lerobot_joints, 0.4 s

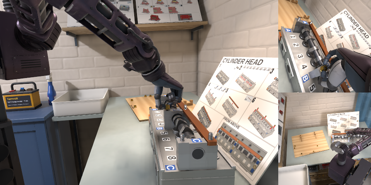R joints 57 124 -95 113 82 -18 17, 237 -534 132, 0 0 -100, 94 -34 0, 8, tips 13 25 89, 19 54 91, 5 38 58, -8 35 52, -18 33 48. Torso joints 694. Base. Camera -202 -811 294, 74 64 -21, 65 -76 -5
{"j1.pos": 57.5, "j2.pos": 124.0, "j3.pos": -94.7, "j4.pos": 113.1, "j5.pos": 82.2, "j6.pos": -17.5, "j7.pos": 17.3, "grip.pos": 10, "thumb_x.pos": 12.5, "thumb_y.pos": 24.9, "thumb_z.pos": 89.4, "index_x.pos": 18.9, "index_y.pos": 53.7, "index_z.pos": 91.3, "middle_x.pos": 5.3, "middle_y.pos": 37.9, "middle_z.pos": 58.4, "ring_x.pos": -8.3, "ring_y.pos": 34.6, "ring_z.pos": 52.4, "little_x.pos": -18.4, "little_y.pos": 33.2, "little_z.pos": 47.7, "t1.pos": 694.1, "forward.pos": 0.0, "left.pos": 0.0, "turn_left.pos": 0.0}

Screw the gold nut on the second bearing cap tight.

{"j1.pos": 57.5, "j2.pos": 124.0, "j3.pos": -94.7, "j4.pos": 113.0, "j5.pos": 82.3, "j6.pos": -17.5, "j7.pos": 17.3, "grip.pos": 0, "thumb_x.pos": 8.8, "thumb_y.pos": 32.9, "thumb_z.pos": 88.9, "index_x.pos": 21.0, "index_y.pos": 44.2, "index_z.pos": 89.4, "middle_x.pos": 5.3, "middle_y.pos": 37.9, "middle_z.pos": 57.6, "ring_x.pos": -8.3, "ring_y.pos": 34.6, "ring_z.pos": 52.4, "little_x.pos": -18.2, "little_y.pos": 33.2, "little_z.pos": 47.8, "t1.pos": 694.1, "forward.pos": 0.0, "left.pos": 0.0, "turn_left.pos": 0.0}
